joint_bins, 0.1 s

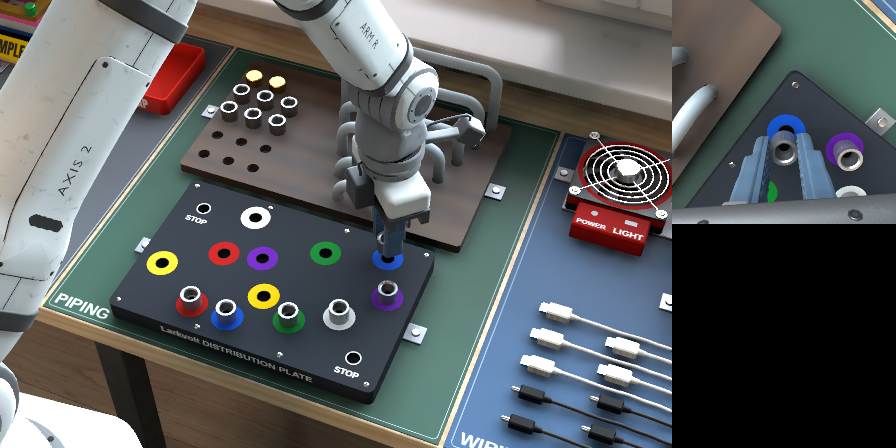R joints 28 42 108 0 30 25, 517 -244 47, 1 0 -100, -81 -59 -1, 21. Torso joints 495. Camera -251 -409 939, 64 19 -74, 27 -96 -1

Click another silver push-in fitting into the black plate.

128 128 128 128 128 128 0 128
